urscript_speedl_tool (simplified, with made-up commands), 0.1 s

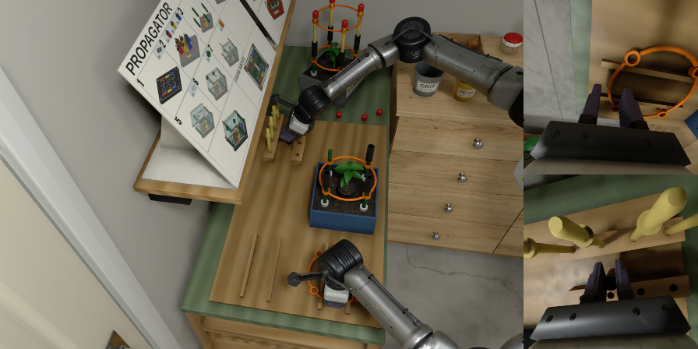R 14 1033 1009, -49 86 10, 20 0 98, 17. L 110 1031 450, 0 100 -1, 19 1 98, 30. Base. Camera 1093, -5 77 63, 100 7 0

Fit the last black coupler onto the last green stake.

right: speedl(in_tool([0.035, -0.097, -0.174, -0.12, 0.01, 0.21]), a=5)
right: rq_move(255)
left: speedl(in_tool([0.000, 0.000, 0.000, 0.00, 0.00, 0.00]), a=5)
left: rq_move(173)
set_base([0.000, 0.000, 0.00])
